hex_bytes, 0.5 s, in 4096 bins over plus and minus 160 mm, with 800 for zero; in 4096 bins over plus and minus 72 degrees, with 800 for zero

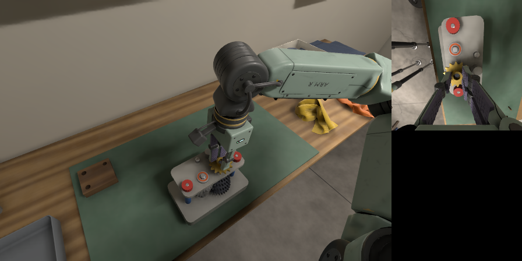R 68 407 263, 0 100 0, -47 0 88, 22. Base. Camera 1421, 1 75 66, 100 -1 0

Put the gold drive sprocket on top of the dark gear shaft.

80D7FB873800800800E6A800800800
